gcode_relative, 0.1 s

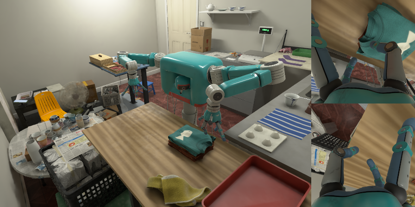R 334 -241 146, 0 -1 -100, 26 97 -1, 30, tips 0 -22 124, 90 0 114, 0 21 123, -96 0 109. L 321 441 147, 1 -3 -100, 97 -26 1, 44, tips 0 28 123, 98 0 107, 0 -30 123, -98 0 106. Base. Camera 1027 943 760, -53 -71 -46, -78 62 -7

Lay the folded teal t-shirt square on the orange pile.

T2 G91 G1 X-1.5 Y5.1 Z-1.6 A0.3 B0.1 C2.8 S44.6
